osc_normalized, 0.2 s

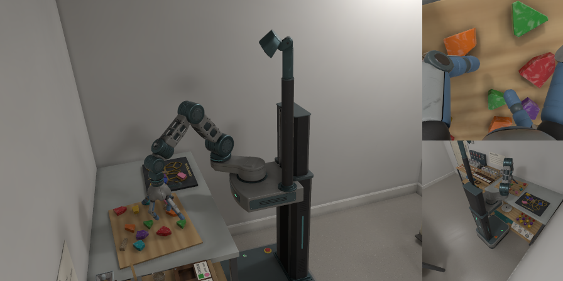R 535 86 65, 0 -1 -100, 75 66 -1, 58, tips 0 -38 158, 124 0 139, 0 38 158, -124 0 138. Base. Camera 544 1517 1042, -17 -90 -41, -97 22 -8

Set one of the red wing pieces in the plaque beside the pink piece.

[0.026, 0.260, -0.013, 0.012, -0.003, 0.173, 0.28, 0.000, 0.000, 0.000, 0.000, 0.000, 0.000, 0.000, 0.000, 0.000, 0.000, 0.000, 0.000, 0.000, 0.000, 0.000]
